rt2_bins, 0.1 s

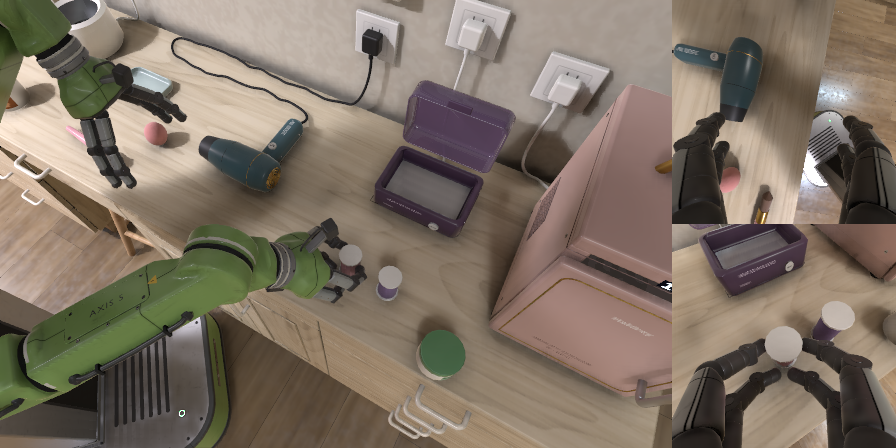R 600 -67 45, 62 18 -76, 28 -96 0, 33, tips 18 -24 146, 18 25 146, -18 11 143, -18 -11 143. L 339 180 143, 29 -25 -92, -56 -82 5, 126, tips 18 74 147, 18 -74 147, -18 -74 147, -18 74 147. Camera 533 -324 653, 11 48 -87, 97 -26 -2

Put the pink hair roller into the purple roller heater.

0 128 128 141 128 128 128 220 128 128 128 128 128 128 128 128 128 128 128 128 128 128 128 128 128 128 0 128 128 128 128 128 128 128 128 128 128 128 128
